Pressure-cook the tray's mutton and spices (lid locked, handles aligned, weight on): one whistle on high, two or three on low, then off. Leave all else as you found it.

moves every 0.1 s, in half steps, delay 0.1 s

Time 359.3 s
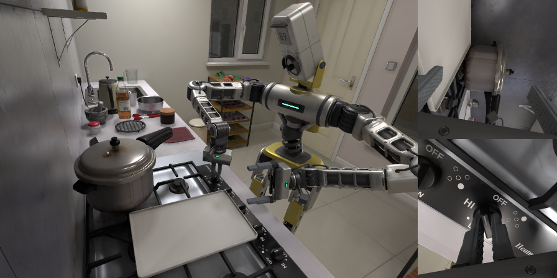C526 R515638439500600500408500538012e488565504 L537607389402507480490401512110e647574367

R502500498500574500500
R502500498500568500500
R502500498500562500500
R502500498500554500500
R502500498500532500500
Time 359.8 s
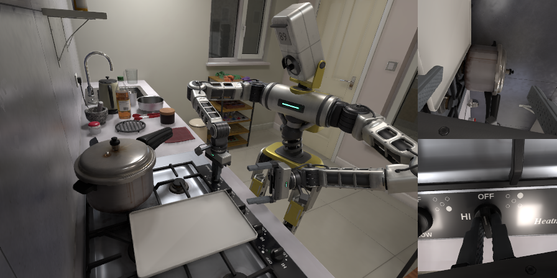C526 R515638439500600500448500586012e488565504 L537607389402507480490401512110e647574367

R502500498500512500500
hold
hold
hold
hold
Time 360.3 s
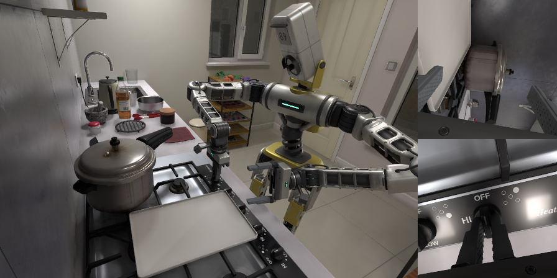C526 R515638439500600500456500590012e488565504 L537607389402507480490401512110e647574367

hold
hold
hold
R502500498500504500528
hold
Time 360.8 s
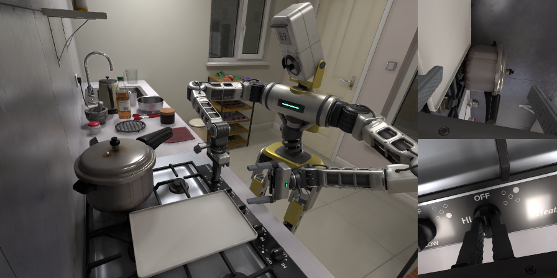C526 R515638439500600500456500590012e488565504 L537607389402507480490401512110e647574367

hold
hold
R498494500
R498480500
R500460502500500500540
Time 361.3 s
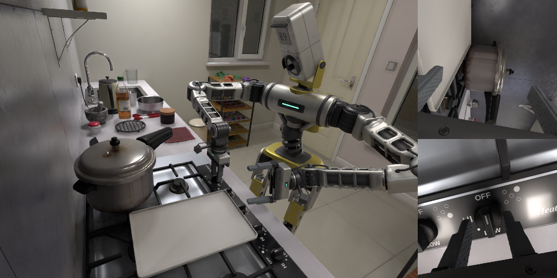C526 R515637439500600500457500590040e488564504 L537607389402507480490401512110e647574367

R505442503500500500540
R511430506500500500540
R523428511500500500531
R530434514e503460505
R525450513
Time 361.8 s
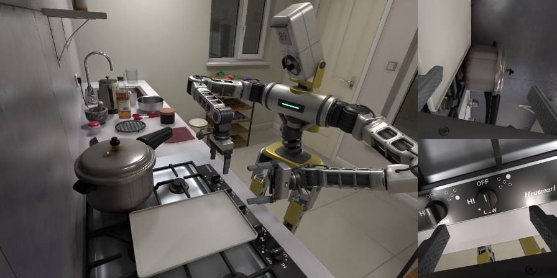C526 R519620441500600500457500590110e489555506 L537607389402507480490401512110e647574367

R519470510
R509488504
hold
hold
hold
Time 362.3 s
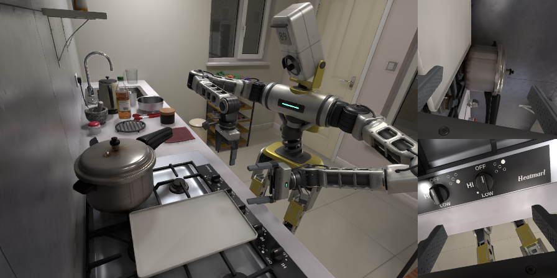C526 R522614442500600500457500590110e489553506 L537607389402507480490401512110e647574367

R500500500
hold
hold
hold
hold
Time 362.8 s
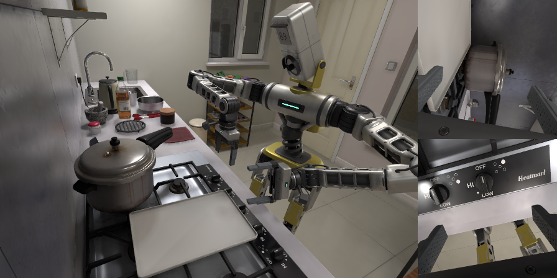C526 R522614442500600500457500590110e489553506 L537607389402507480490401512110e647574367

hold
hold
hold
hold
hold
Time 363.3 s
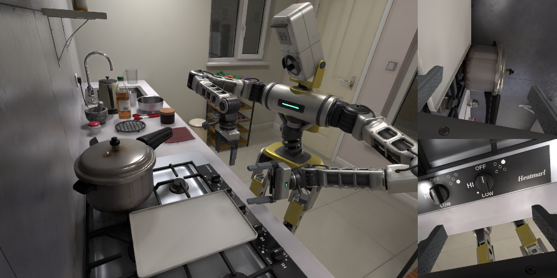C526 R522614442500600500457500590110e489553506 L537607389402507480490401512110e647574367

hold
hold
hold
hold
hold
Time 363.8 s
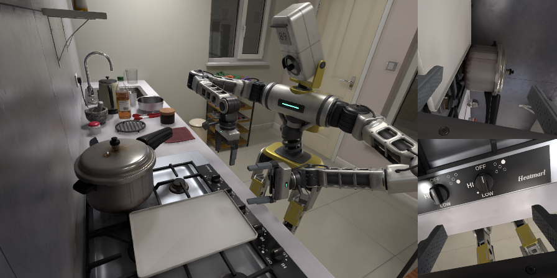C526 R522614442500600500457500590110e489553506 L537607389402507480490401512110e647574367

hold
hold
hold
hold
hold
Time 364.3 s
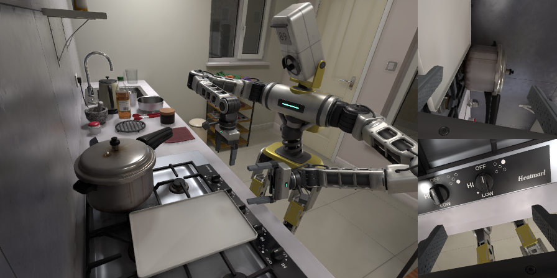C526 R522614442500600500457500590110e489553506 L537607389402507480490401512110e647574367

hold
hold
hold
hold
hold
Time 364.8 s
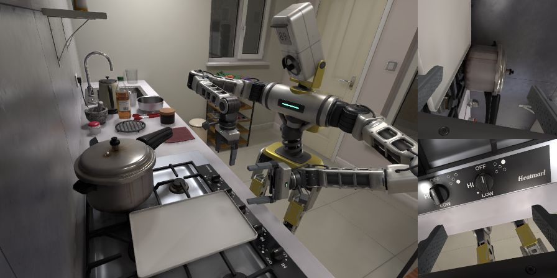C526 R522614442500600500457500590110e489553506 L537607389402507480490401512110e647574367

hold
hold
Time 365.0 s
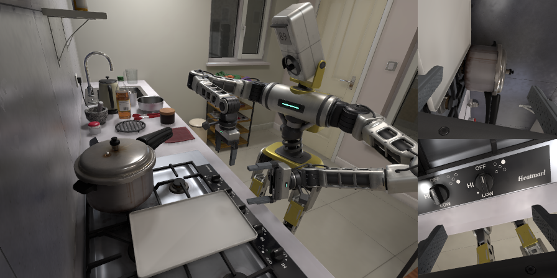C526 R522614442500600500457500590110e489553506 L537607389402507480490401512110e647574367

hold
hold
hold
hold
hold
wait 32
done
